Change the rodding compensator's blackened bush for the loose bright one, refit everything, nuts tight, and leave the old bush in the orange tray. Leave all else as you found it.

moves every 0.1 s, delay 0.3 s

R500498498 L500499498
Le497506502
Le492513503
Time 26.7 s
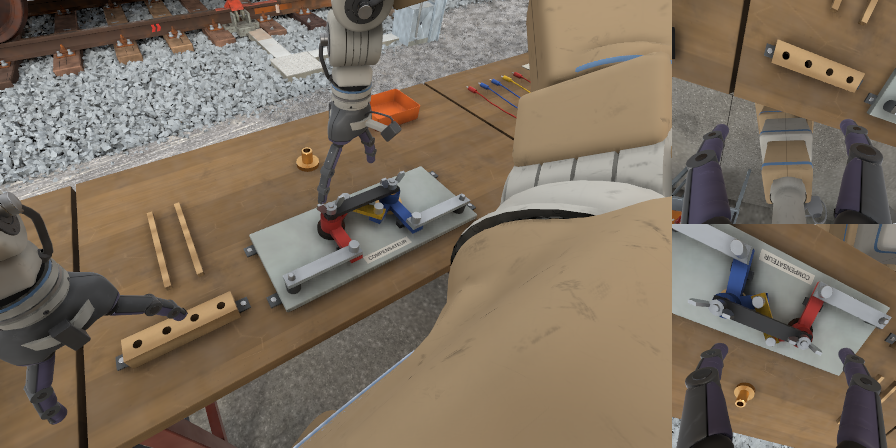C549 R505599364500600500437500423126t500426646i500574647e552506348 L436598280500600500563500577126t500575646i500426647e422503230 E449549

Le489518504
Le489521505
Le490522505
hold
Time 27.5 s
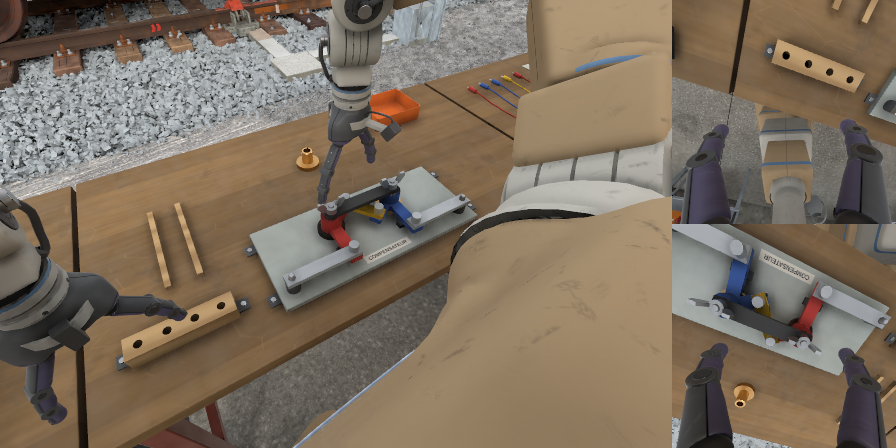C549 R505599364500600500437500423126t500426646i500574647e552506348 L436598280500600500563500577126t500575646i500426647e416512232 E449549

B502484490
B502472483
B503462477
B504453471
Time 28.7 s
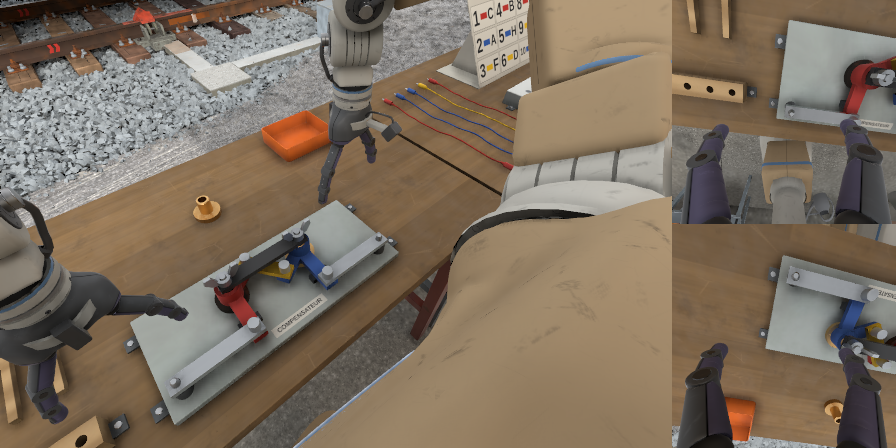C549 R505599364500600500437500423126t500426646i500574647e553507348 L436598280500600500563500577126t500575646i500426647e417512232 E449549

B504451469
B503459475
B502468480
B502480487
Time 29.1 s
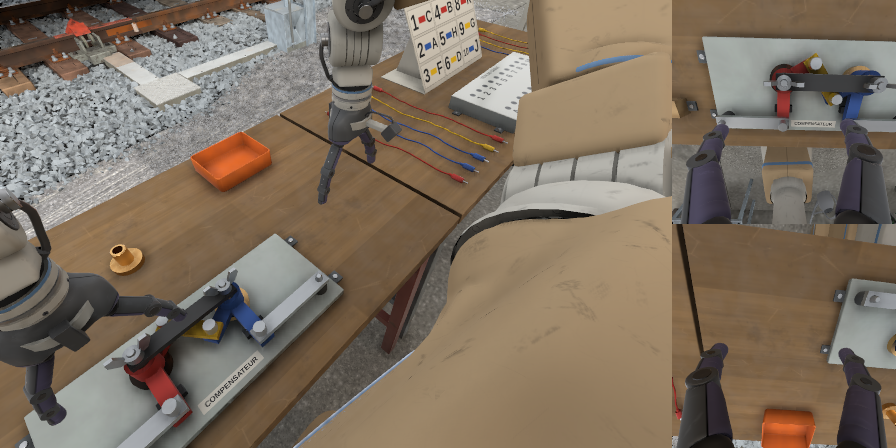C550 R504599363500600500437499423126t500426646i500574647e552506347 L435598280500600499563500577126t500575646i500426647e415512230 E449549

B501491494
hold
hold
hold
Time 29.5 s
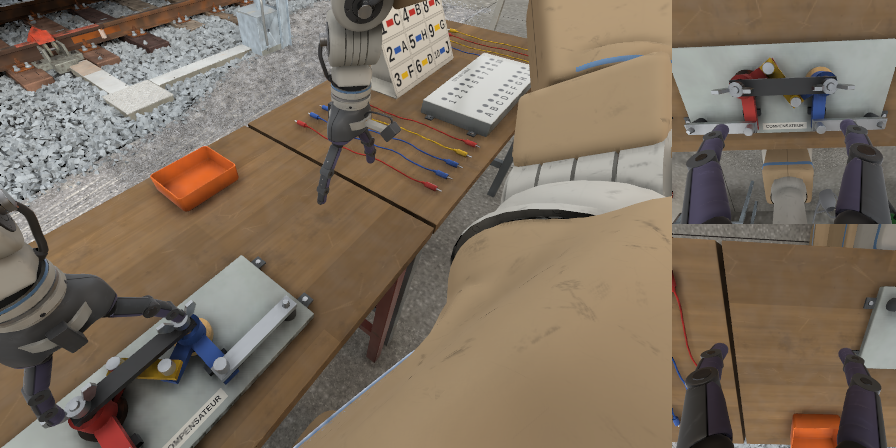C550 R504599363500600500437499423126t500426646i500574647e551506347 L435598280500600500563500577126t500575646i500426647e415512230 E449549

hold
hold
hold
hold
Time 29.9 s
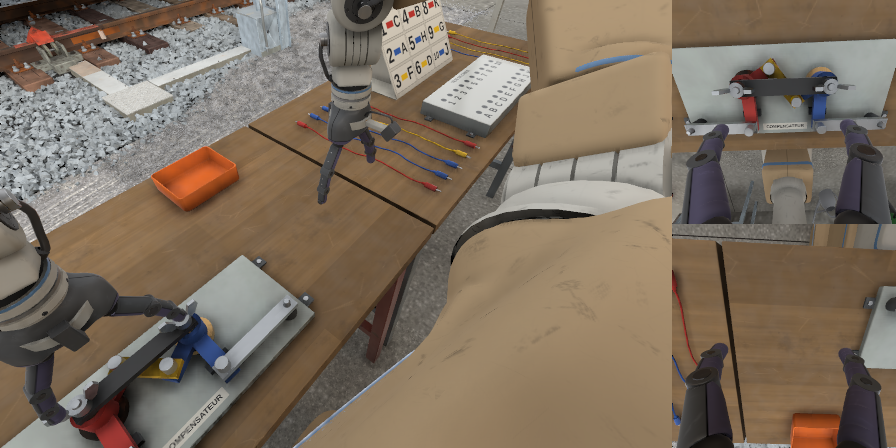C549 R505599364500600500437500423126t500426646i500574647e552507348 L436598280500600500563500577126t500575646i500426647e416512232 E449549

R500498498 E501500
E515499
E543497
E577494
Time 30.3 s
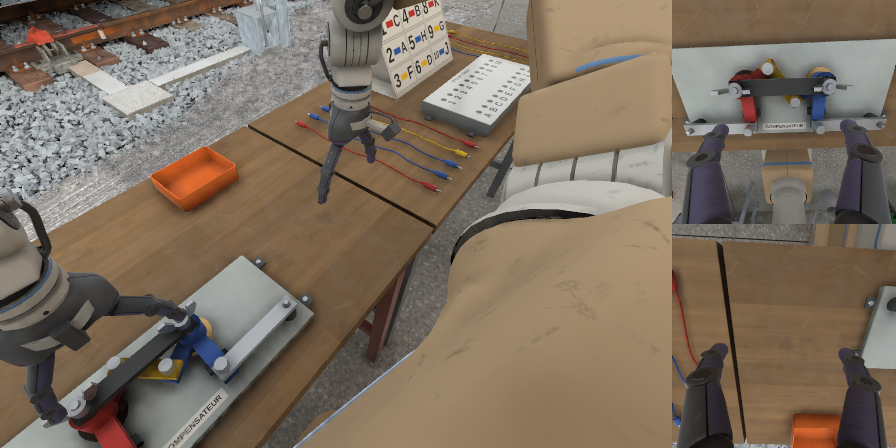C549 R505599364500600500437500423126t500426646i500574647e552506348 L436598280500600500563500577126t500575646i500426647e416512232 E449549

E608492
E629490
E635490
E623491
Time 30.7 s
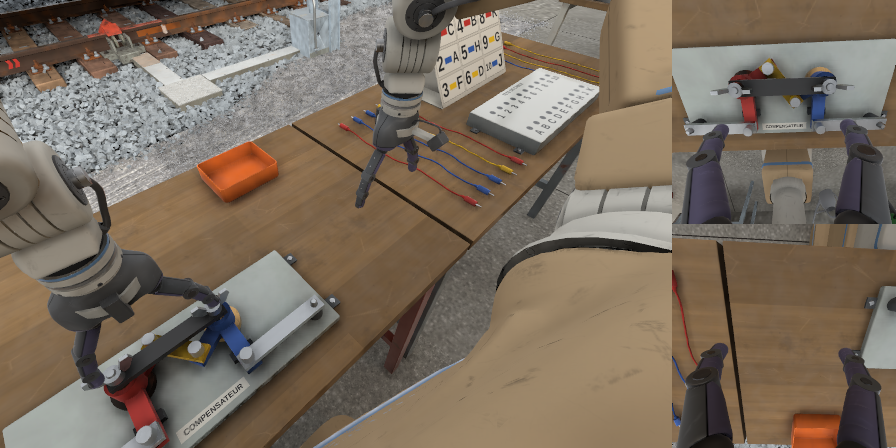C548 R538599358500600500419500441126t500426646i500574647e580507331 L450598294500600500581500559126t500575646i500426647e420513252 E464548

E596493
E560495
hold
hold
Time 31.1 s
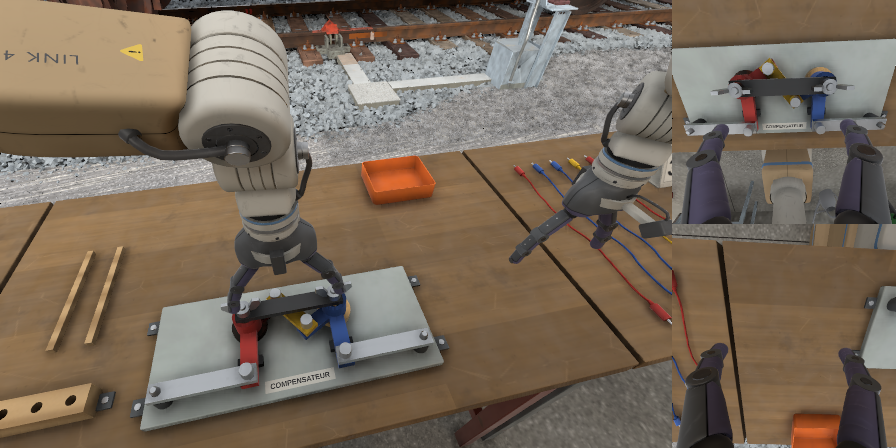C546 R598600320500600500401500490126t500426646i500574647e621508275 L490599309500600500599500510126t500575646i500426647e442514289 E494545

hold
hold
hold
hold
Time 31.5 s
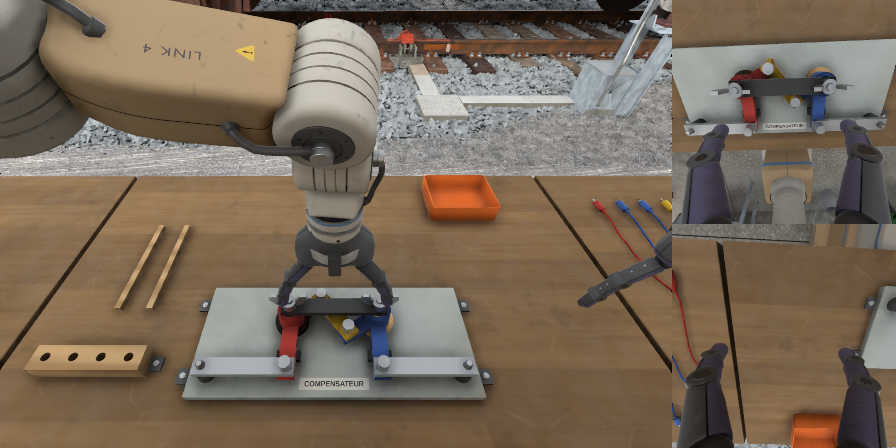C545 R607600309500600500400500500126t500426646i500574647e625508262 L499599310500600500600500500126t500575646i500426647e449514294 E500545

R516494491503511503500t500505500i500494500 L498499499t500495500i500506500
R532492482505522506500t500512500i500488500 L496500499t500488500i500512500e500498499
R537497476506529511500e531527450 L493501499t500488500i500512500e497496499
R530505477504529514500t500510499i500490499e524530454 L491502499t500490500i500511500e494497501
R515510483503523514500t500507500i500489500e516528467 L489502501t500493500i500511500e493500502
R502512489501517513500t500506500i500489500e510525479 L489502502t500495500i500511500e494501502
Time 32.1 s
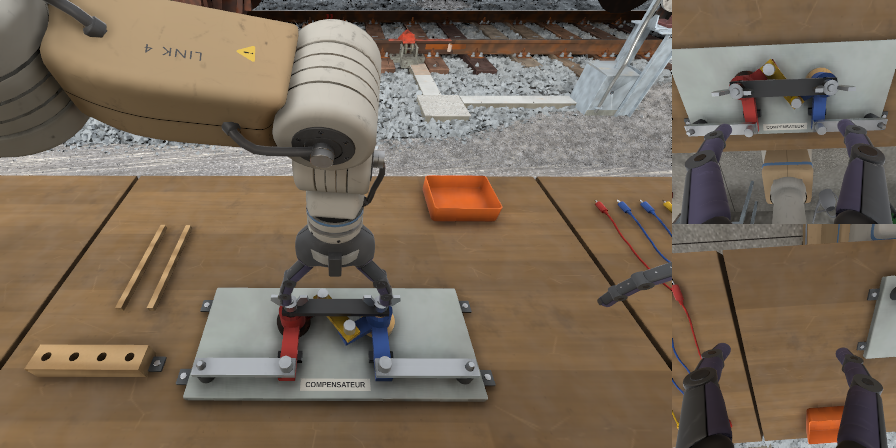C545 R616599305494600505402493520115t500434646i500565647e635515247 L498600310500600500600500500115t500566646i500435647e448513294 E500545

R497512492501513511500t500505500i500488500e506522486 L490502501t500495500i500511500
R497512492501511511500t500506500i500489500e505519485 L491502500t500494500i500511500
R487516494501512515500t500507500i500488500e504518486 L490503500t500493500i500511500
R466526499500513523500t500508500i500488500 L484505502t500492500i500511500
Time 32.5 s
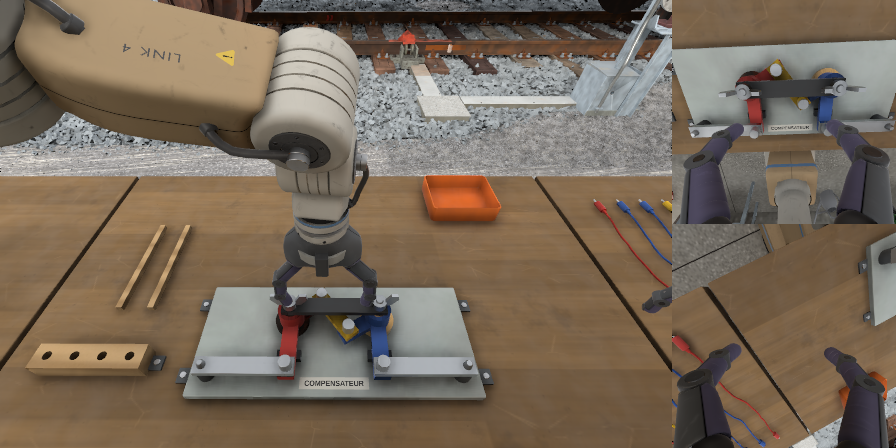C545 R621603300476596513417473548093t500443646i500553647e640527236 L494601311500600500600500500093t500557646i500447647e444513295 E500545

R439531507499510530500t500508500i500495500 L478506504t500492500i500505500
R412528518497503533500t500508500i500495500 L475507505t500492500i500505500
R393516525497495532500t500508500 L476507504t500492500i500503500
R381500526497486526500t500508500e473583557 L479507503t500492500i500503500
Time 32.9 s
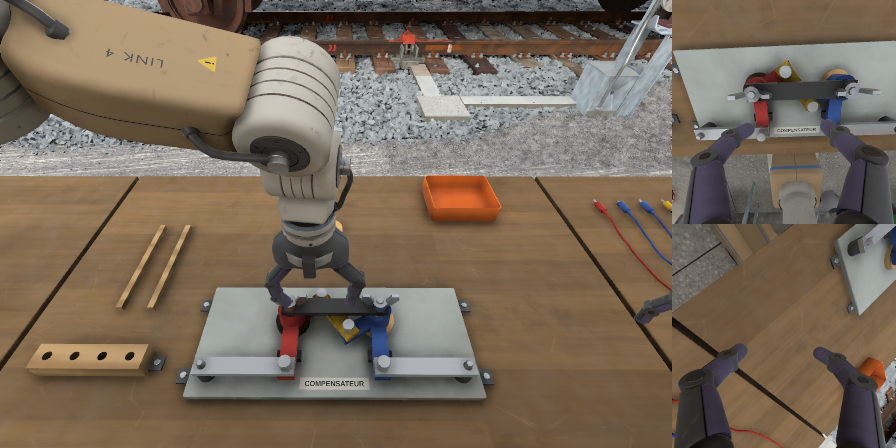C545 R611612300454587520436453561071t500451646i500539647e641535234 L489603312500600500600500500072t500549646i500460647e439514297 E500545

R377486521498479518500t500502500i500492499e457564575 L482505502t500500499i500506499
R380474513499472508500t500502500i500499500e447531588 L484504501t500494499i500515498
R394470505502469497500t500502500e443493590 L488502501t500498500i500503500
R419472498505470486500e442463582 L492501500t500497500i500496500
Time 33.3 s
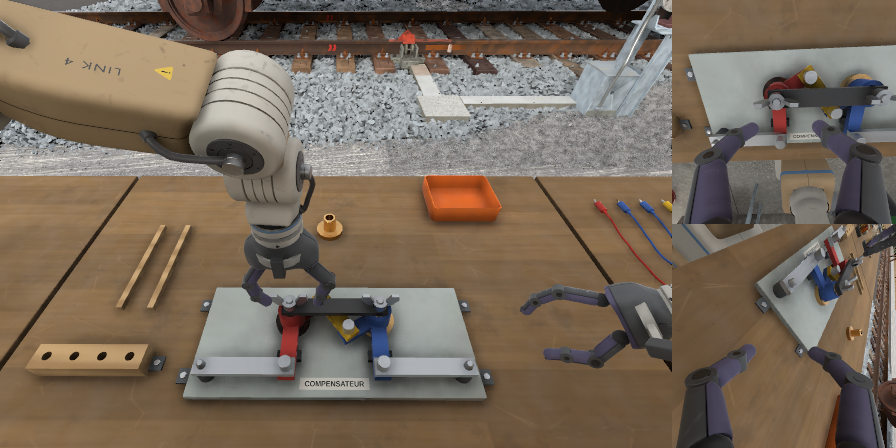C545 R566616310422562508454433558059t500461646i500536647e631566255 L480606314500600500600500500059t500539646i500463647e431515298 E500545

R445475497508473478500i500502500e441444567 L496500499i500492501
R470479500511478472500e442430552
R489481507514483468500e443422537
R506481515517489466500e446423520
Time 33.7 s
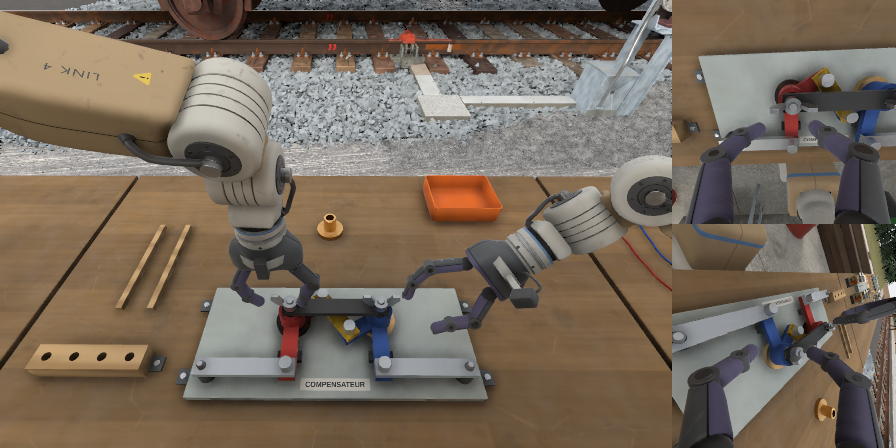C546 R527606310430568477429437531056t500463646i500535647e608556288 L476608314500600500600500500053t500537646i500467646e430515298 E500545

R516480521518494467500e448428507
R519480525518498470500e452437497
R512490523516500476500e453453494
R492511513509500487500e457478497
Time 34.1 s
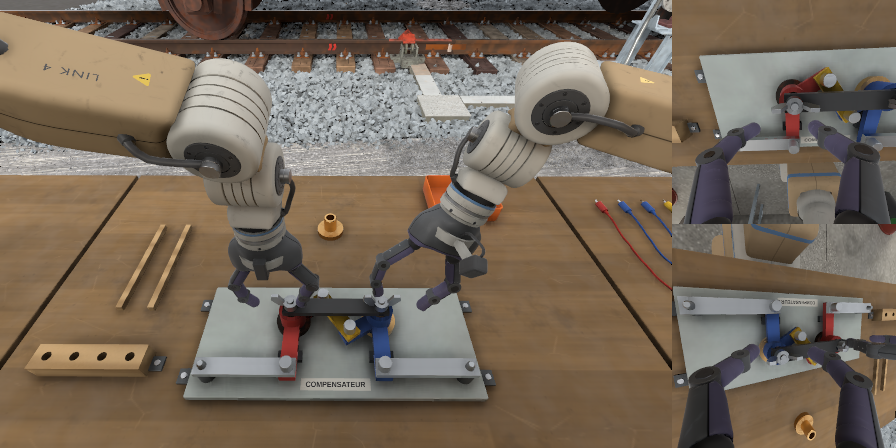C545 R525600315473595483404473503056t500463646i500536647e587525298 L476608314500600500600500500056t500537646i500464647e430515298 E500545

R477527503503500496500e463503503
R476528499e473515506
R482521498
R491509498
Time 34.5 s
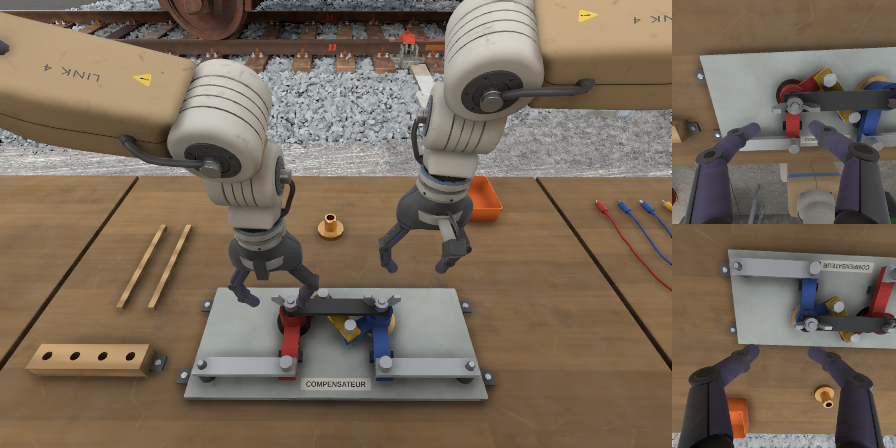C545 R527600323500600500400500500056t500463646i500536647e569514297 L476608315500600500600500500056t500537646i500464647e430515298 E500545

hold
hold
hold
hold
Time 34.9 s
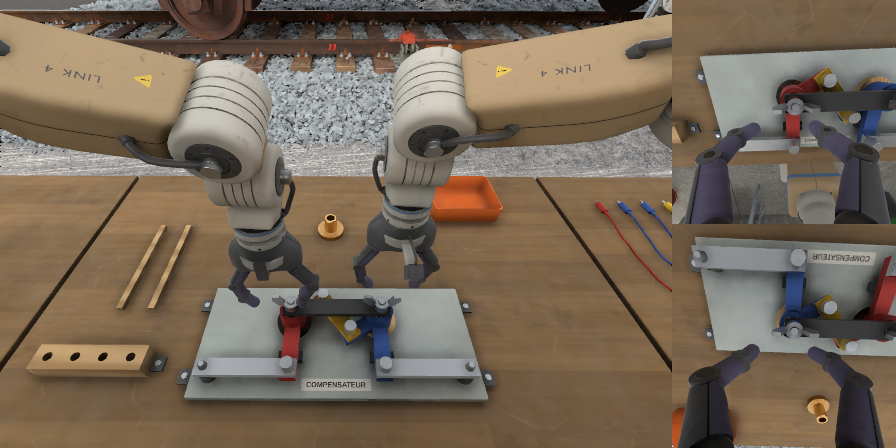C545 R521608323500600500400500501056t500463646i500536647e565518298 L476608314500600500600500500056t500537646i500464647e430516298 E500545

hold
R500498498 L500498498
hold
L500498498
R501498498
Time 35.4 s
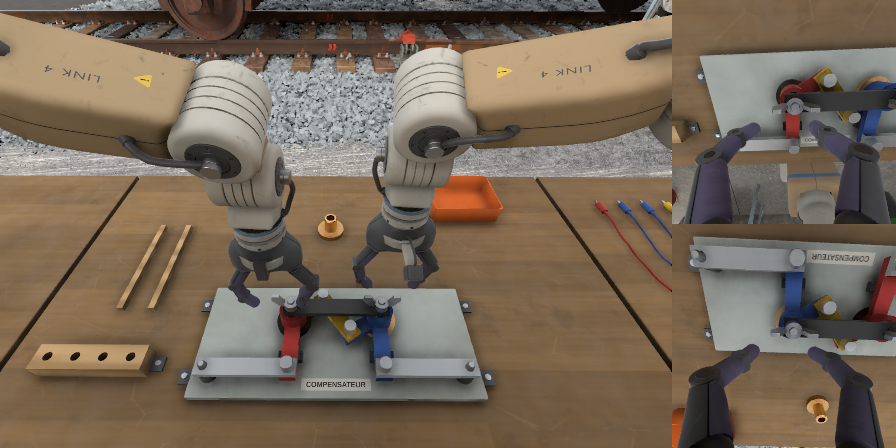C545 R521608323500600500400500500056t500463646i500536647e565518298 L476608314500600500600500500056t500537646i500464647e430515298 E500545

hold
R500499499
R500505499 L500504499
R501512498 L501512500
R499511491 L503511507
